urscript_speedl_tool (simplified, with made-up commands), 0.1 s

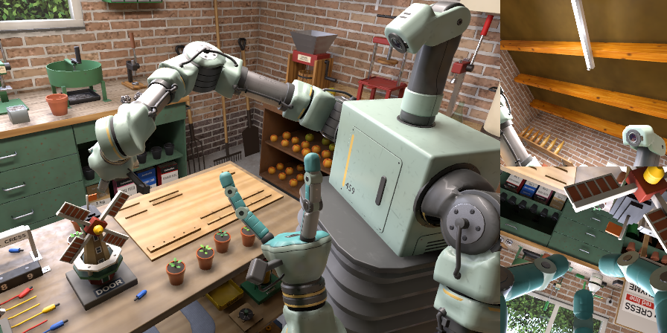R -311 430 730, -40 68 61, -86 -5 -51, 30, tips 0 -23 146, 20 12 146, -20 11 147. L 59 240 433, -21 -83 53, 30 -56 -77, 142, tips 0 82 147, 71 -41 147, -71 -41 147. Base. Camera 813, 2 48 88, 100 -5 0

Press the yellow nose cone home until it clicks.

right: speedl(in_tool([-0.073, 0.018, 0.018, 0.08, 0.58, 1.11]), a=5)
right: rq_move(201)
right: set_thumb([0.000, 0.000, 0.000])
right: set_index([0.000, 0.000, 0.000])
right: set_middle([0.000, 0.000, 0.000])
left: speedl(in_tool([0.000, 0.000, 0.000, 0.00, 0.00, 0.00]), a=5)
left: rq_move(0)
left: set_thumb([0.000, 0.000, 0.000])
left: set_index([0.000, 0.000, 0.000])
left: set_middle([0.000, 0.000, 0.000])
set_base([0.000, 0.000, 0.00])
